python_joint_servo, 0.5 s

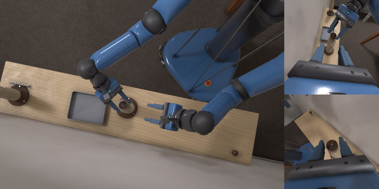R joints 0 39 66 52 -104 99, 641 -48 312, -7 76 -64, 100 8 0, 45. L joints -5 17 120 33 -96 152, 574 48 398, 49 -59 -64, -77 -64 0, 44. Torso joints 743. Base. Camera 608 40 1389, -5 -7 -100, -78 62 0
right.servo_j([0.004, 0.689, 1.144, 0.900, -1.807, 1.721])
right.gripper.move(0.045)
left.servo_j([-0.094, 0.305, 2.097, 0.574, -1.678, 2.645])
left.gripper.move(0.044)
torso.move(0.743)
base.move(0.000, 0.000, 0.000)

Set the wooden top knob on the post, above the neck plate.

right.servo_j([0.118, 0.727, 1.118, 0.913, -1.901, 1.660])
left.servo_j([-0.029, 0.187, 2.160, 0.500, -1.733, 2.358])
